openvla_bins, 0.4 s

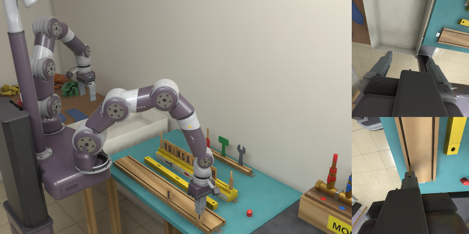R 90 349 1479, -4 93 38, 76 -22 61, 3. L -432 -106 1928, 2 91 42, 64 31 -70, 94. Base. Camera 1860, -2 -91 -42

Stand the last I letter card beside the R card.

130 102 119 128 128 128 0 128 128 128 128 128 128 255 128 128 128
